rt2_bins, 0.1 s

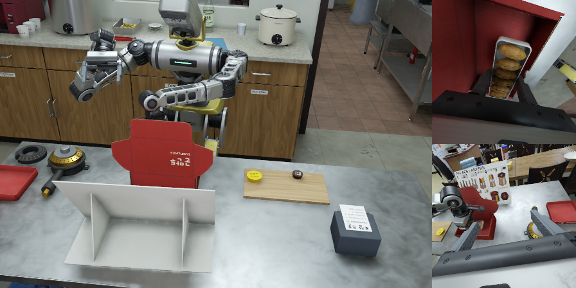R 445 -210 1119, 84 27 -47, 31 -95 0, 110. L 531 56 909, -3 26 -97, -99 -11 0, 51. Base. Camera 1671 441 1706, -83 -15 -53, -20 98 3

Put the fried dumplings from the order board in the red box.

0 128 128 128 128 128 128 0 128 129 115 128 128 127 139 128 128 128
